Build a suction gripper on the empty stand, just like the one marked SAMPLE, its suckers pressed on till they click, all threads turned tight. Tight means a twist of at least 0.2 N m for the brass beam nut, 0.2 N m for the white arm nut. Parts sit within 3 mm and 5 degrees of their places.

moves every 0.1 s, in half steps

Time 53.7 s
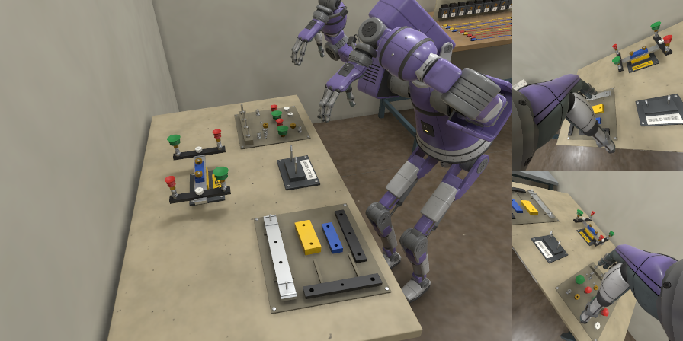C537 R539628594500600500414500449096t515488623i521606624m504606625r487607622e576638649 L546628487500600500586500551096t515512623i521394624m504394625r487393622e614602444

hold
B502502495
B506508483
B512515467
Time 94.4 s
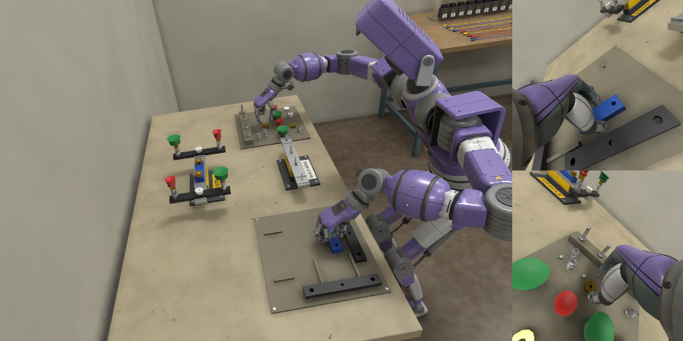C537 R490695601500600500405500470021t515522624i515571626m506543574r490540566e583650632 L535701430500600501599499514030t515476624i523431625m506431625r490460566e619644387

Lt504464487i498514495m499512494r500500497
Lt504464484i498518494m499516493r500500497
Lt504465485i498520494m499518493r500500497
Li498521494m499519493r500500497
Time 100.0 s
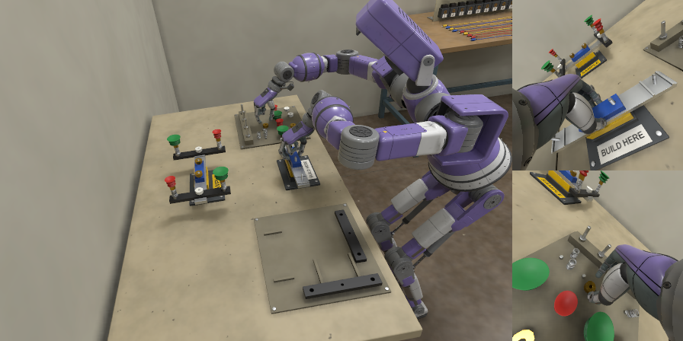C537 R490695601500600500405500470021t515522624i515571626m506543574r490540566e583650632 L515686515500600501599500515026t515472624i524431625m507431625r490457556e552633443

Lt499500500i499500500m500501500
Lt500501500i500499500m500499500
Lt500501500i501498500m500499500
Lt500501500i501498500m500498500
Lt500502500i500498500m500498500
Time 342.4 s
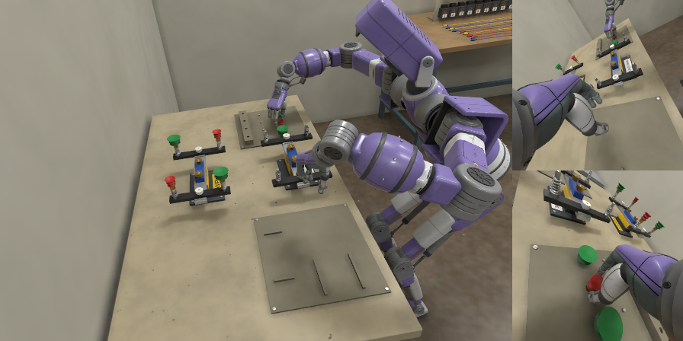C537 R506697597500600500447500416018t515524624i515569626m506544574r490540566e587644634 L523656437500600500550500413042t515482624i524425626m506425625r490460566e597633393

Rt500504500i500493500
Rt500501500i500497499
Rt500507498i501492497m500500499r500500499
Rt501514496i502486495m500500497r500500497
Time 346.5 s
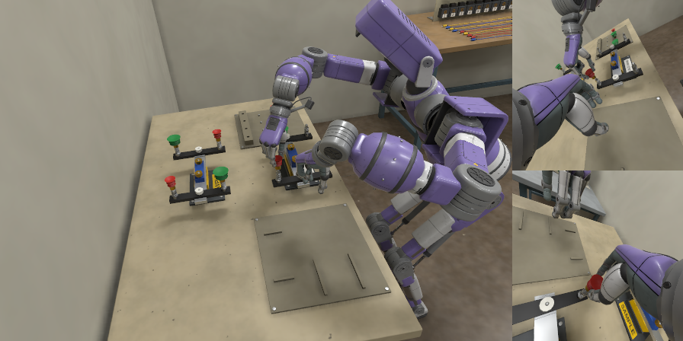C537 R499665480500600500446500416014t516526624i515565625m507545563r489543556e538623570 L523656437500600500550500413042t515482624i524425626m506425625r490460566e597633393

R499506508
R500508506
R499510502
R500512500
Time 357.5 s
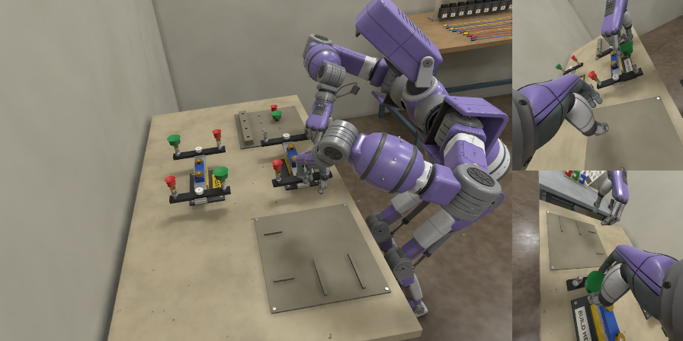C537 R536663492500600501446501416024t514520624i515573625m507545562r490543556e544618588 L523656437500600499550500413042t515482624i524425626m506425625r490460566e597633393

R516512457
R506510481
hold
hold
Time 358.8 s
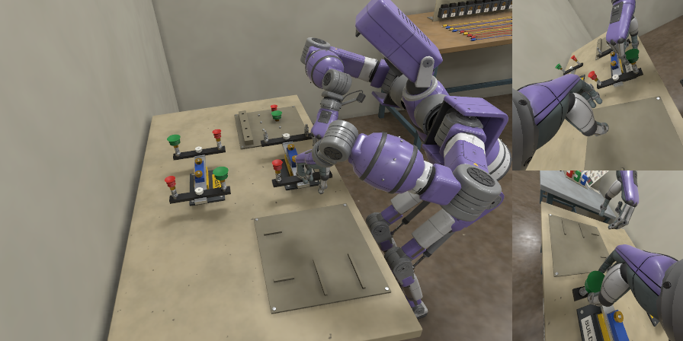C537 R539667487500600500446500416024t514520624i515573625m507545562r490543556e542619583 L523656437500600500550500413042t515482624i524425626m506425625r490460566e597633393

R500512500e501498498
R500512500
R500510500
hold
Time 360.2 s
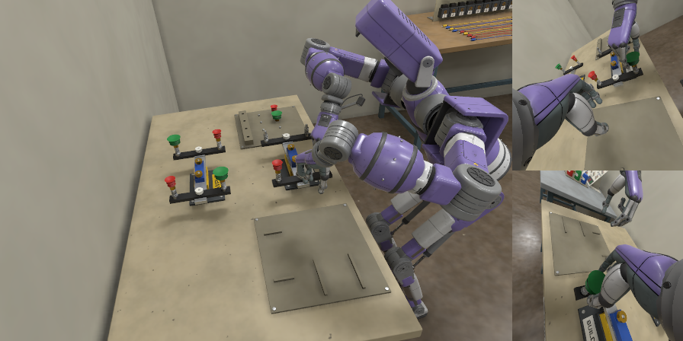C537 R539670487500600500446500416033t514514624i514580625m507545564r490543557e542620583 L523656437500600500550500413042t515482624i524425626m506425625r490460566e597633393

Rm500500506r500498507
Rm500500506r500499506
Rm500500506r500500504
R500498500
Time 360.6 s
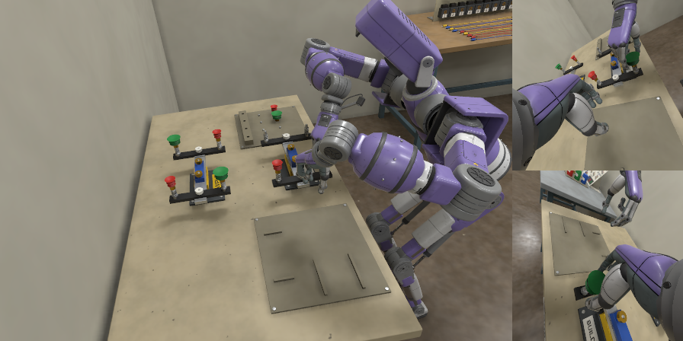C537 R539670487500600500446500416039t515510624i514584625m507544572r490540565e542620583 L523656437500600500550500413042t515482624i524425626m506425625r490460566e597633393

R500484500r500500501
R499464502r500500501
R508466515
R519478532
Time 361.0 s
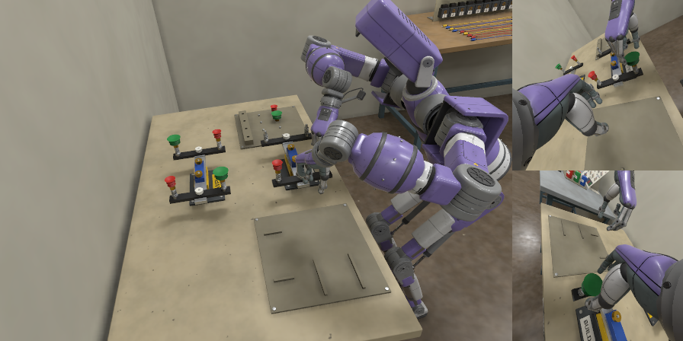C537 R539664488500600500446500416039t515510624i514584625m507544574r490540566e543617584 L523656437500600500550500413042t515482624i524425626m506425625r490460566e597633393

R524492537
R520502534
R514508521
R506512508
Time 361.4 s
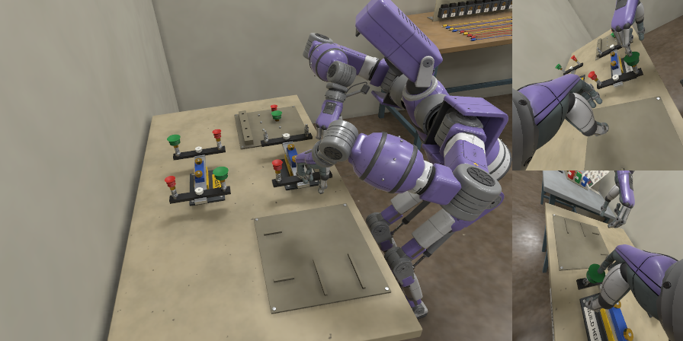C537 R544664495500600500446500416039t515509624i514584625m507544574r490541566e546618591 L523656438500600500550500413042t515482624i524425626m506425625r490460566e597633393

R502514501
R500514500
R500518500
R499522502503500499500i501500500
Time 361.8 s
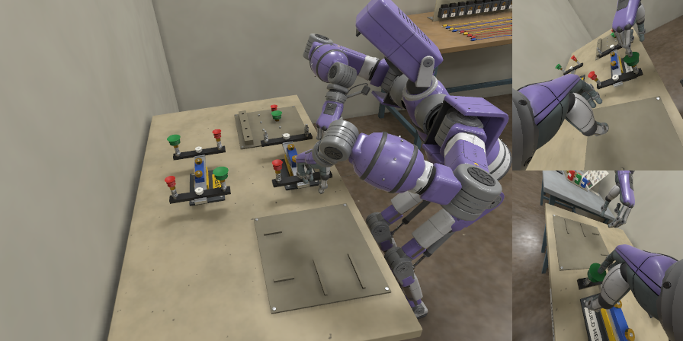C537 R544665495499600498447498416040t515509624i514584625m507544574r490541566e546619591 L523656438500600500550500413042t515482624i524425626m506425625r490460566e597633393

R499524502i501500501
hold
Ri501498501
Ri501498501
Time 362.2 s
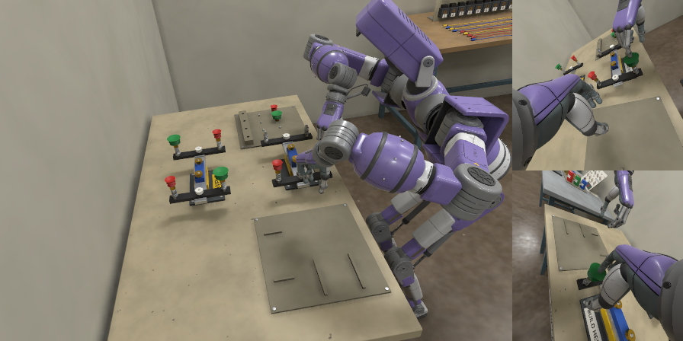C537 R544665495498600497447496416040t515509624i515585625m507544574r490541566e546619592 L523656438500600500550500413042t515482624i524425626m506425625r490460566e597633393

Ri501497501
R501502503e501490492
R501482504e506480496
R489478528e515490524
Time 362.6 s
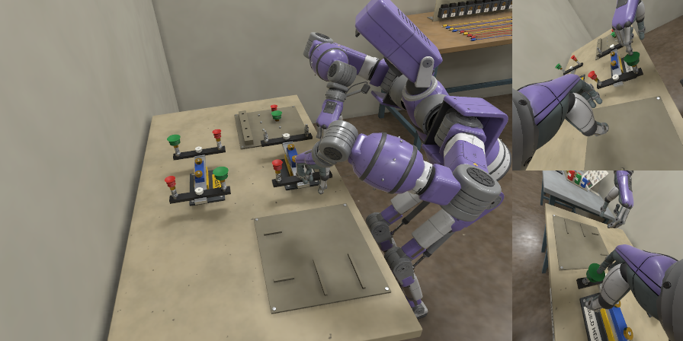C537 R544663496499600499447499415039t515510624i515583626m507544574r490541566e546617592 L523656437500600500550500413042t515482624i524425626m506425625r490460566e597633393

R478484562i500500499e529508560
R470500587e540528585
R466512596e549536588
R465516600i500501500
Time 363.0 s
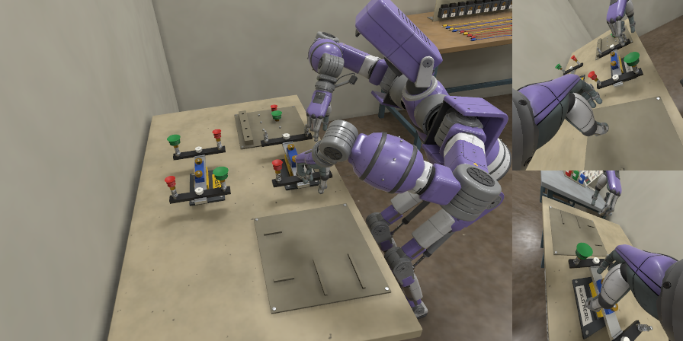C537 R537663515500600499447499416039t515510624i515583625m507544574r490541566e555622608 L523656438500600500550500413042t515482624i524425626m506425625r490460566e597633393

R466516598
R466518596
R466518598
R466518598
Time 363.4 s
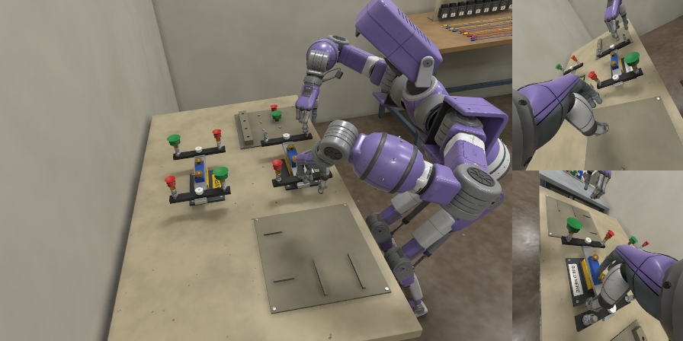C537 R530667537500600499447499415039t515510624i515584625m507544574r490541566e569632624 L523656437500600500550500413042t515482624i524425626m506425625r490460566e597633393

R465520600
R466522598
R466524598
R466526598
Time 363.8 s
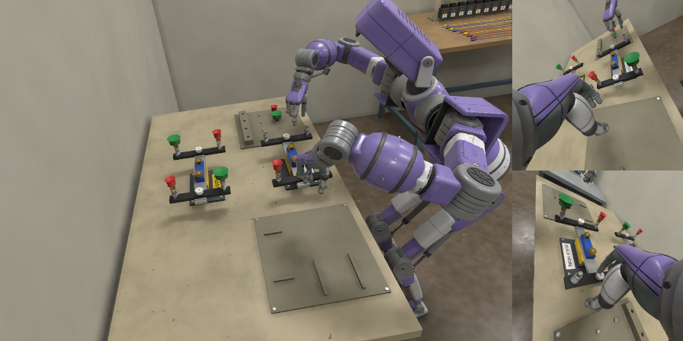C537 R523672558500600499447499415039t515510624i515584625m507544574r490541566e582638632 L523656437500600500550500413042t515482624i524425626m506425625r490460566e597633393

R466526598
R466526598
R466526598
R465528600
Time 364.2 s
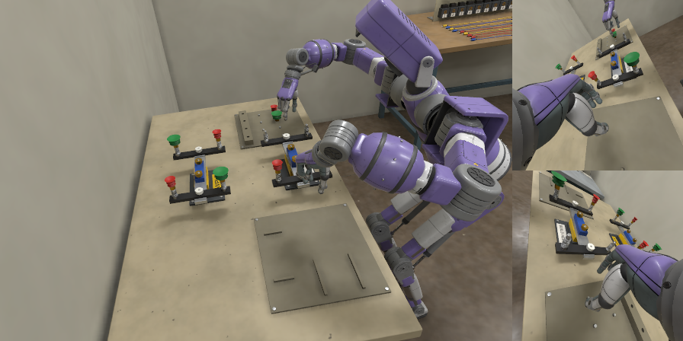C537 R515678579500600499447499415039t515510624i515584625m507544574r490541566e590641635 L523656437500600500550500413042t515482624i524425626m506425625r490460566e597633393

R464526598
R466526598
R467526594
R467526594
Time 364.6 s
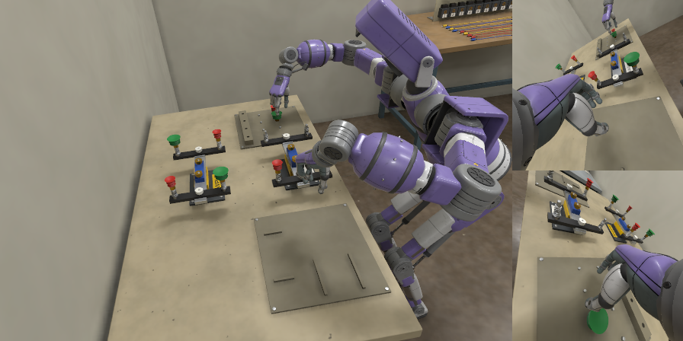C537 R508683601500600499447499415039t515510624i515584625m507544574r490541566e591642635 L523656437500600500550500413042t515482624i524425626m506425625r490460566e597633393

R466524590
R475526572
R484528541e487494496 Le499500502
R493520521
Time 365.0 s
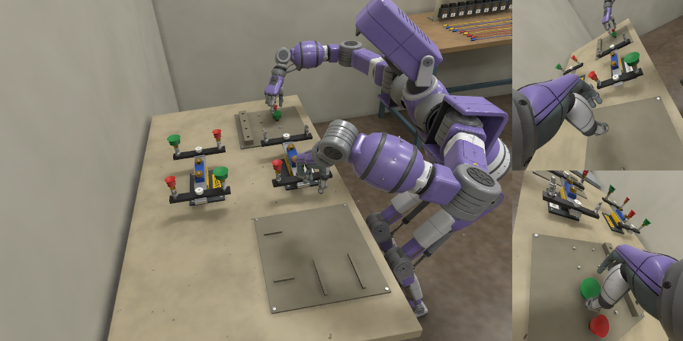C537 R503689614500600499447499415039t515510624i515584625m507544574r490541566e587642634 L523656438500600500550500413042t515482624i524425626m506425625r490460566e597633393

hold
hold
hold
hold
hold
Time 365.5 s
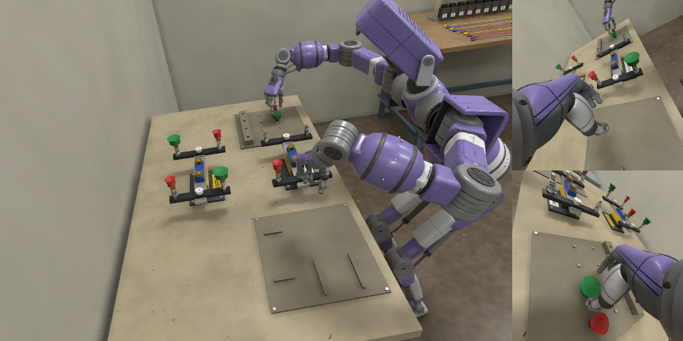C537 R503689614500600500447500416039t515510624i515584625m507544574r490541566e587642634 L523656437500600500550500413042t515482624i524425626m506425625r490460566e597633393

R498518499
R496536499
R497536497
R498526499
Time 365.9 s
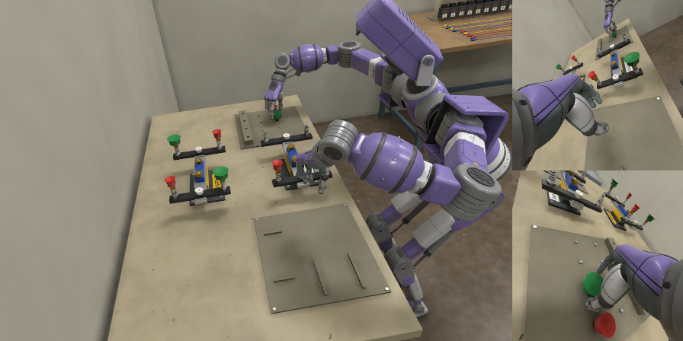C537 R503696614500600500447500415039t515510624i515584625m507544574r490541566e586643634 L523656437500600500550500413042t515482624i524425626m506425625r490460566e597633393

R502514501
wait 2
Rt501503500i500497500
Rt501505500i500495500
Rt500505500i499495500
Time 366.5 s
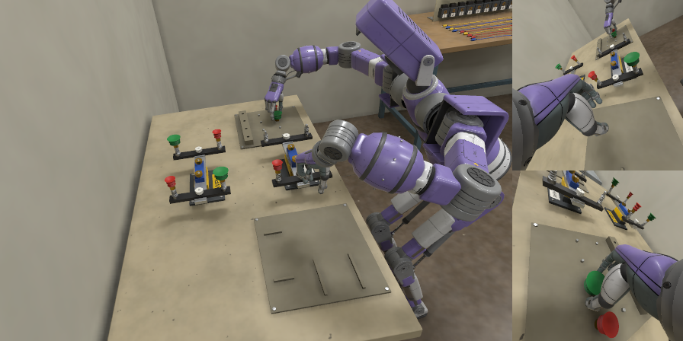C537 R503697614500600500447500416036t515512624i515581625m507544574r490541566e586643634 L523656437500600500550500413042t515482624i524425626m506425625r490460566e597633393

Rt500504500i500495500
Rt500504500i500495500
Ri500495500
Rt500504500i500495500
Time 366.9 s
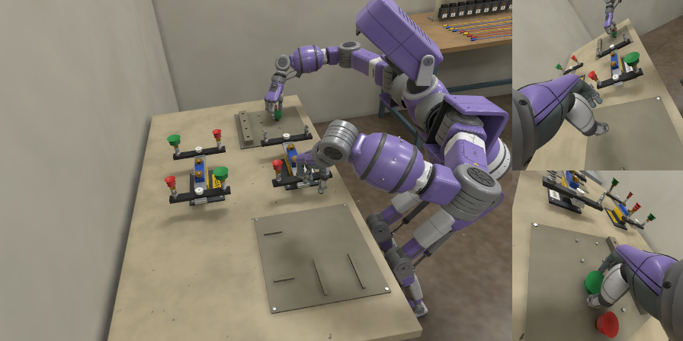C537 R503697614500600500447500416028t515516624i515575625m507544574r490541566e586643634 L523656437500600500550500413042t515482624i524425626m506425625r490460566e597633393

Rt500504500i500499500
Ri500497500
Rt500510499i501490499m500500498r500500498
Rt501515497i502483496m500500497r500500497
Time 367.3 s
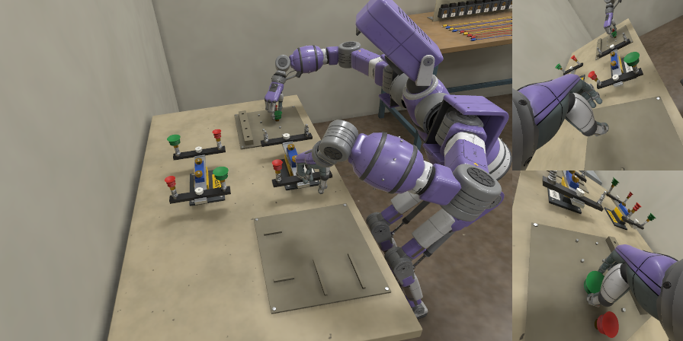C537 R503697614500600500446500416026t515518624i515574626m507544573r490541565e586643634 L523656437500600500550500413042t515482624i524425626m506425625r490460566e597633393

Rt501516497i502483496
Rt501518497i502482496m500500497r500500497
Rm500500497r500500497
Rt501519496m500500497
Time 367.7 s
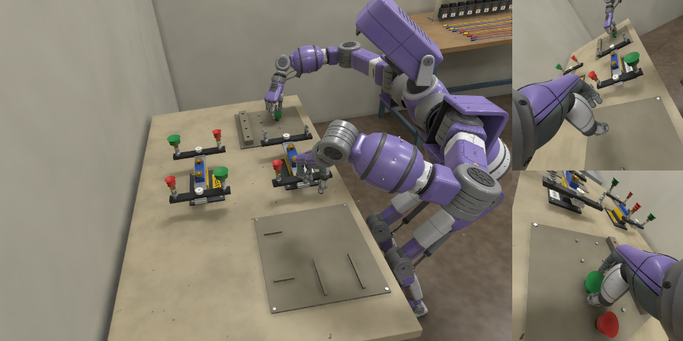C537 R503697614500600500446500416025t515519624i515573625m507544569r490541561e586643634 L523656437500600500550500413042t515482624i524425626m506425625r490460566e597633393

Rm500500497r500500497
hold
R500496500t501517497m500500497r500501497
R499476496
R497454484m500500497r500501498
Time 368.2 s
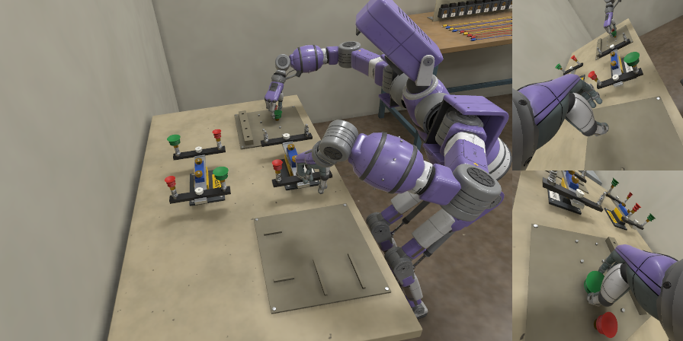C537 R503695614500600500446500416025t515519624i515573625m507544565r490541558e586643634 L523656438500600500550500413042t515482624i524425626m506425625r490460566e597633393

R490446453
R486448420
R484452402m500501499r500501499
R483456398
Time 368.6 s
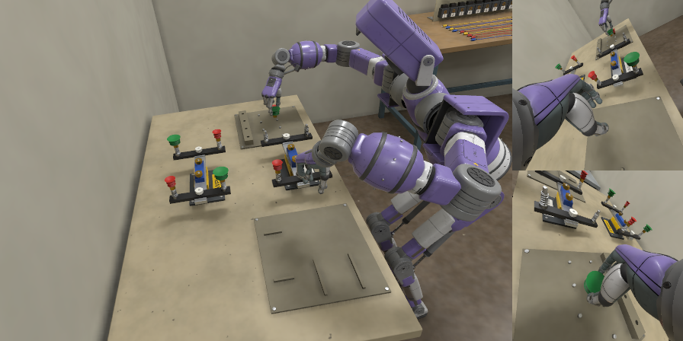C537 R500684599500600500447500416025t515519624i515573625m507544563r490542557e583641632 L523656437500600500550500413042t515482624i524425626m506425625r490460566e597633393

R482456400
R481456397
R482456400
R482454395
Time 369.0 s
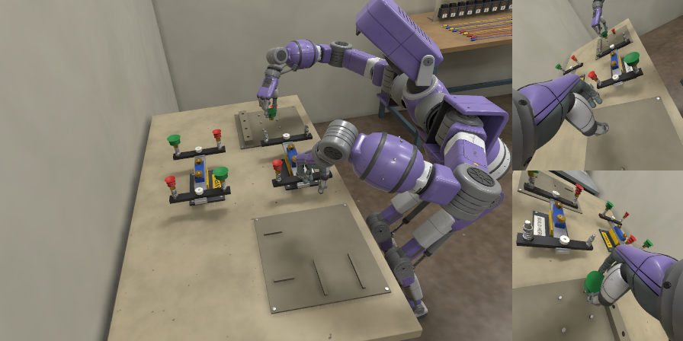C537 R496674577500600500447500416025t515519624i515573625m507545563r490543556e573639627 L523656438500600499550500413042t515482624i524425626m506425625r490460566e597633393

R482456400
R482458400
R483462398
R484472402e459442451 Le499500502
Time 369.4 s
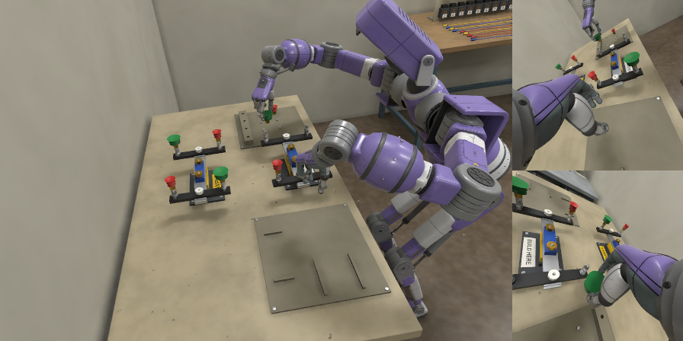C537 R492665555500600500447500415025t515519624i515573625m507545563r490543556e561636618 L523656438500600499550500413042t515482624i524425626m506425625r490460566e597633393

R487492424e471446461
R492504455
R495510477
R498506493
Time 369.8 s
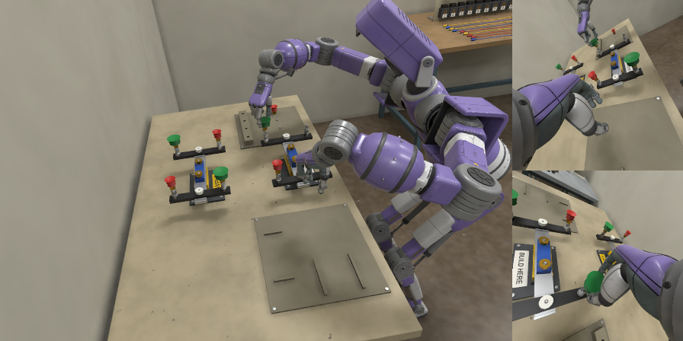C537 R490665543500600500446500416025t515519624i515573625m507545563r490543556e556629612 L523656437500600500550500413042t515482624i524425626m506425625r490460566e597633393

hold
hold
hold
R500502500
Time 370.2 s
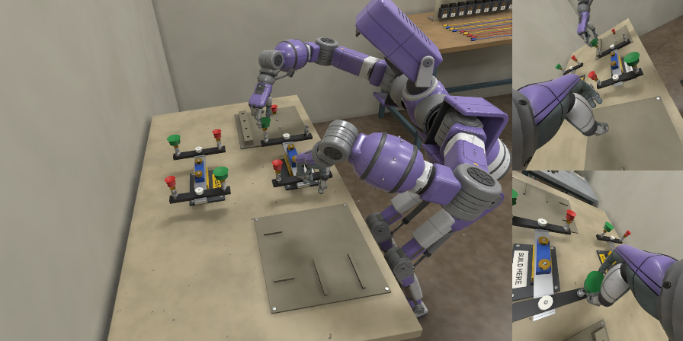C537 R490665543500600500446500416025t515519624i515573625m507545563r490543556e556629612 L523656437500600500550500413042t515482624i524425626m506425625r490460566e597633393

R502506501
R502508501
R500510500
R500512500502500501500
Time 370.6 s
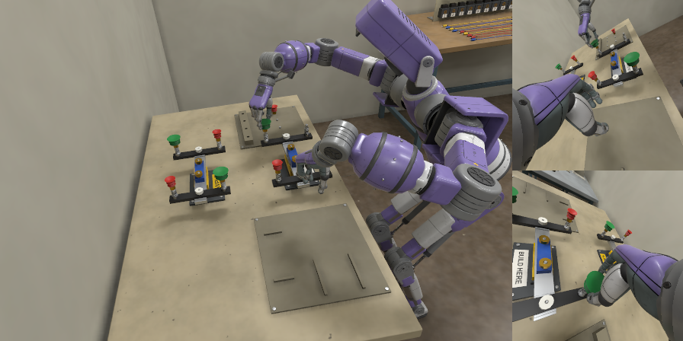C537 R490667543500600500447500416025t515519624i515573625m507545563r490543556e556630612 L523656437500600500550500413042t515482624i524425626m506425625r490460566e597633393

R500512500
R500512500
R500510500
R500506500
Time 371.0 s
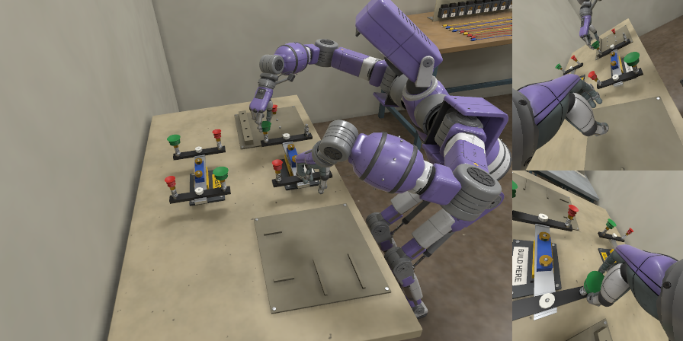C537 R490669543499600501446500416025t515519624i515573625m507545563r490543556e556631612 L523656437500600500550500413042t515482624i524425626m506425625r490460566e597633393

hold
R500502500
hold
Rt500515497i502485497
Rt500506499i501494499
Rt500499500i500501500
Rt500499500i500501500
Rt500498500i500502500
Rt500498500i500502500
Rt500496500i500505500m500500501
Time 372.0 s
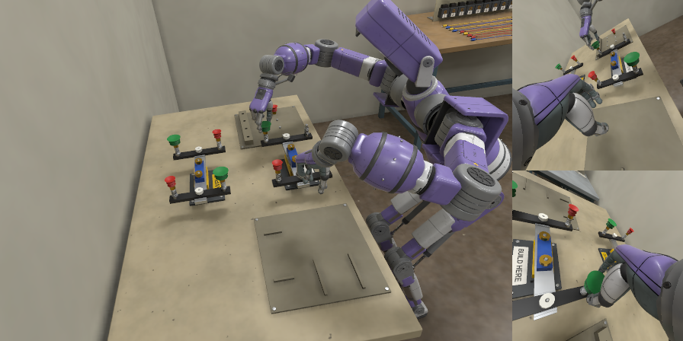C537 R490669543500600501447500415029t515517624i515576625m507545563r490543556e556631612 L523656437500600500550500413042t515482624i524425626m506425625r490460566e597633393

Rt500493500i500508500m500499505r500498505
Rm500498507r500497506
Rm500498508r500498508
Rm500500506
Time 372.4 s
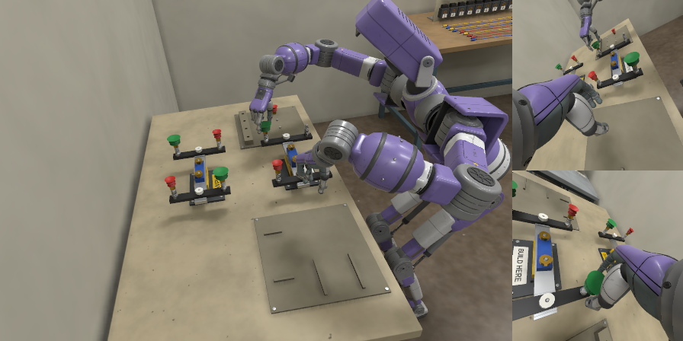C537 R490669543500600501447500415038t515510624i515583625m507543570r490540562e556631612 L523656437500600500550500413042t515482624i524425626m506425625r490460566e597633393

Rm499500504r500500504
hold
R500484500
R502464501m500500501
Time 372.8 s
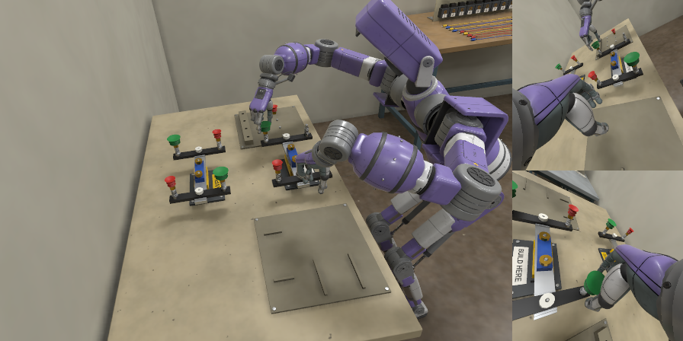C537 R490668543500600501447500416039t515509624i515583625m506543573r490540566e556630612 L523656438500600500550500413042t515482624i524425626m506425625r490460566e597633393

R510464514
R521480532
R526492538
R522500535
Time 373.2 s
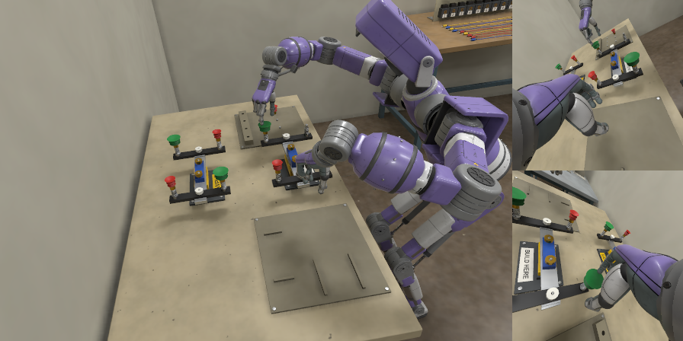C537 R494663548499600501446500416039t515509624i515583625m506543574r490540566e560630616 L523656438500600500550500413042t515482624i524425626m506425625r490460566e597633393

R514508521
R506514508
R500514500
R500514500
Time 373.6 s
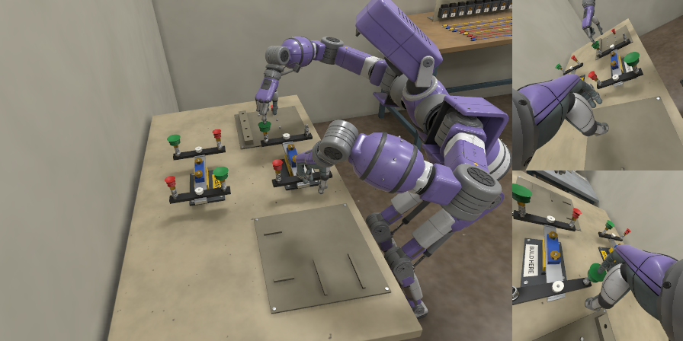C537 R496664551499600500447500415039t515509624i515583625m506543574r490540566e562631619 L523656437500600500550500413042t515482624i524425626m506425625r490460566e597633393

R499518502501500498500e500500500
R499524502
hold
hold
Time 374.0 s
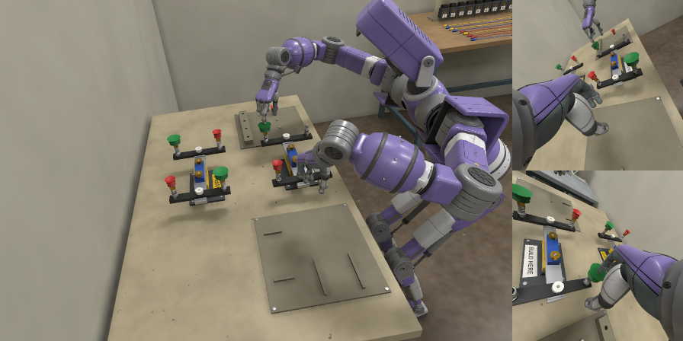C537 R496665550498600498447498415039t515509624i514585625m506543574r490540566e563631619 L523656437500600500550500413042t515482624i524425626m506425625r490460566e597633393

Ri501499501
hold
hold
R499504502
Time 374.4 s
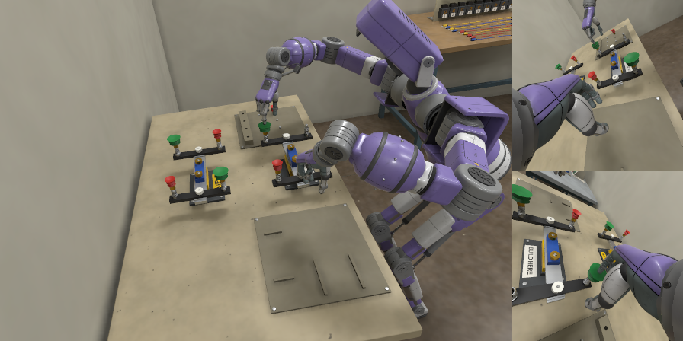C537 R496665550498600498447497415039t515509624i515584625m506543574r490540566e563631619 L523656437500600500550500413042t515482624i524425626m506425625r490460566e597633393

R498482506t500502500i501498500
R500478534503502497500t500505500i500496500
R505488569503504499500i500496500
R507508595503506499500t500504500i499495500e543508535
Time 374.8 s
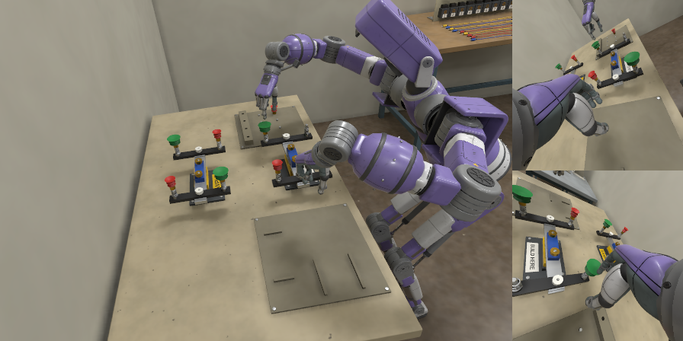C537 R496662558500600500445500416034t515513624i515581626m506543574r490540566e566631621 L523656437500600500550500413042t515482624i524425626m506425625r490460566e597633393

R505526601500506500500t500504500i500495500
R504536602500506500500
R506538603501506498500t500502500i500497500
R506536605500506500500t501507499i501492499m500500498r500500499
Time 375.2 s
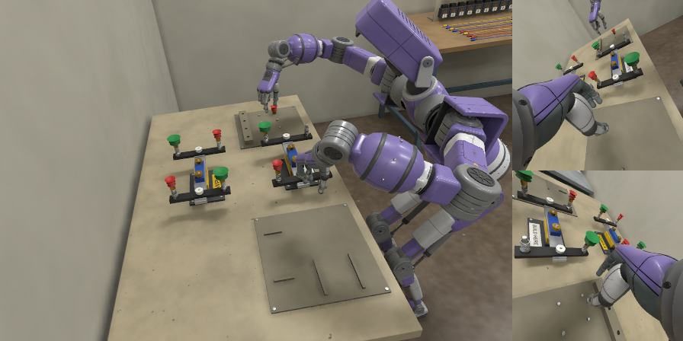C537 R497669581500600500441500419028t515517624i515576626m506543574r490540566e576636629 L523656437500600500550500413042t515482624i524425626m506425625r490460566e597633393

R507536601500506500500t500499500i500499500m500501500r500500501
R506538603502508501500t500501500i500501500
R505538601502506501500t499498500m500500501r500500501
R506538605501506498500
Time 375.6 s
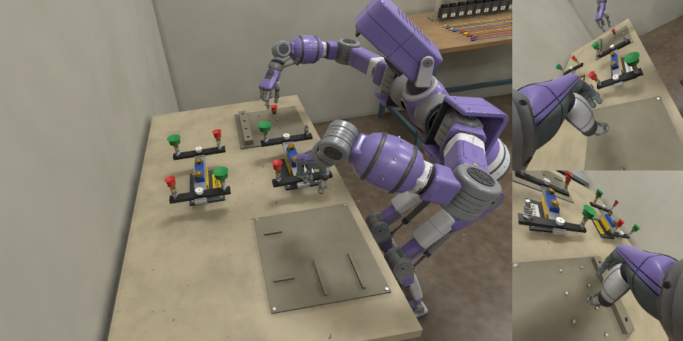C537 R499677603499600500438500422027t515518624i515575625m506544574r490540567e584639633 L523656437500600500550500413042t515482624i524425626m506425625r490460566e597633393

R506536603501506498500
R506536599500506500500
R506536599502508501500
R504536577502506501500
